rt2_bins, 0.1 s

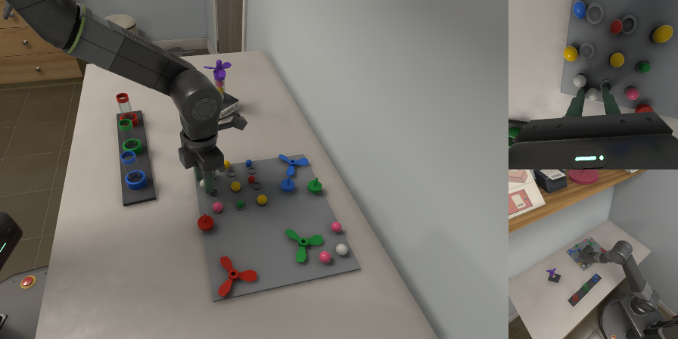R 563 232 25, -1 0 -100, 59 -81 0, 33. Base. Camera 670 -244 573, 1 69 -72, 100 4 5

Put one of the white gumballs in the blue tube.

0 128 128 128 128 128 128 212 128 128 128
